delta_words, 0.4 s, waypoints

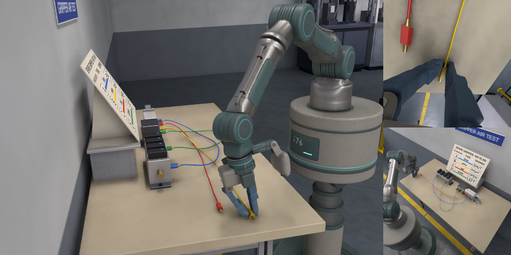R 139 542 839, 21 98 4, 96 -21 17, 12. Base. Camera 554, -1 33 94, 100 4 0

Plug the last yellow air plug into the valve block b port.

R left 2 up 26 away 6 cw 7 close 12 B500500500
